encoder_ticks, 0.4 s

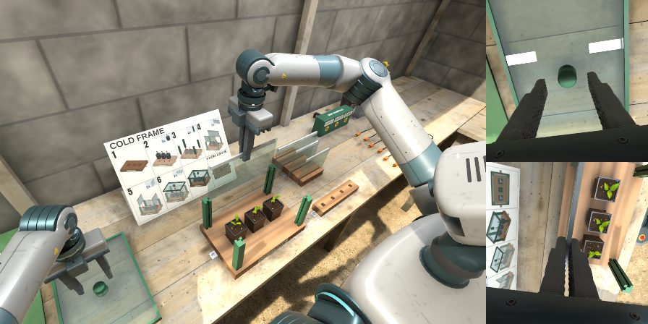R joints 115 7 -87 87 -65 96 -14, 535 72 1138, 0 1 -100, -99 -12 0, 6. L joints 123 82 -123 109 -86 88 33, 477 543 927, 0 0 -100, 11 -99 0, 58. Torso joints 645. Base. Camera 74 390 1612, 62 -42 -67, -51 -86 7
3361,2128,1056,3042,1309,3140,1884,6,3448,2975,652,3289,1071,3053,2420,58,645,0,0,2048

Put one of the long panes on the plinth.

3311,2137,1028,3097,1262,3090,1912,0,3448,2975,652,3289,1071,3053,2420,58,645,0,0,2048
